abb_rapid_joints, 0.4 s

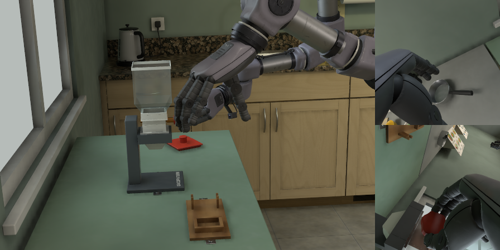R joints -20 12 106 78 -22 -150, 462 -252 201, 93 -24 -27, 25 97 0, 33, tips 15 24 124, 23 72 125, 5 71 125, -12 43 56, -28 40 51. L joints 27 26 95 26 -84 2, 592 425 389, 0 0 -100, -100 0 0, 96, tips 15 12 123, 26 -105 124, 5 -106 125, -16 -106 122, -40 -102 103. Torso joints 733. Base. Camera 903 1350 660, -26 -92 -28, -96 28 -4
T_ROB_R: MoveAbsJ [-19.6,11.9,105.6,78.1,-21.9,-150.4], vmax, fine, tool0;
T_ROB_R: g_MoveTo 32.6;
T_ROB_R: Set_thumb [14.9,24.1,124.3];
T_ROB_R: Set_index [22.7,71.9,125.2];
T_ROB_R: Set_middle [5.0,71.5,125.3];
T_ROB_R: Set_ring [-11.8,42.9,55.7];
T_ROB_R: Set_little [-27.7,40.1,51.2];
T_ROB_L: MoveAbsJ [27.2,26.3,94.8,26.0,-84.4,2.2], vmax, fine, tool0;
T_ROB_L: g_MoveTo 96.0;
T_ROB_L: Set_thumb [15.0,12.0,123.1];
T_ROB_L: Set_index [25.9,-105.4,124.4];
T_ROB_L: Set_middle [5.0,-106.2,125.3];
T_ROB_L: Set_ring [-16.1,-106.3,121.7];
T_ROB_L: Set_little [-39.7,-102.0,103.2];
Set_torso [732.9];
Set_base [0.0,0.0,0.0];

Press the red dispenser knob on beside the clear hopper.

T_ROB_R: MoveAbsJ [-18.8,12.0,105.0,77.8,-22.1,-150.1], vmax, fine, tool0;
T_ROB_R: g_MoveTo 18.0;
T_ROB_R: Set_thumb [20.2,63.2,108.1];
T_ROB_R: Set_index [20.8,50.6,119.1];
T_ROB_R: Set_middle [5.0,50.1,117.1];
T_ROB_R: Set_ring [-11.7,42.9,55.7];
T_ROB_R: Set_little [-27.3,39.4,50.8];
T_ROB_L: MoveAbsJ [27.3,26.3,94.7,26.0,-84.4,2.1], vmax, fine, tool0;
Set_base [0.1,0.1,0.0];
